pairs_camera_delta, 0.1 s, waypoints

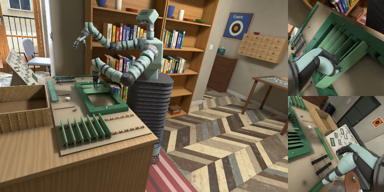R -540 -403 1461, -13 90 41, -61 25 -75, 81, tips 13 -10 103, 18 89 104, 3 90 105. L -367 -57 1335, 8 100 2, 53 -2 -85, 1, tips 12 -31 104, 20 -45 105, 5 -46 106. Base. Camera 600, 13 -90 -40

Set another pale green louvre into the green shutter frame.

R: position x=+0 y=+0 z=+0 rotation rx=+0.0 ry=-0.4 rz=+0.0 thumb thumb_x=+0 thumb_y=+0 thumb_z=+0 index index_x=+0 index_y=+0 index_z=+0 middle middle_x=+0 middle_y=+0 middle_z=+0 | L: position x=+3 y=+11 z=-3 rotation rx=+10.3 ry=-1.2 rz=+6.7 grip=-1 thumb thumb_x=+3 thumb_y=-12 thumb_z=-4 index index_x=-1 index_y=+6 index_z=-2 middle middle_x=+0 middle_y=+6 middle_z=-4 | base forward=+0 left=+0 turn_left=+0.0
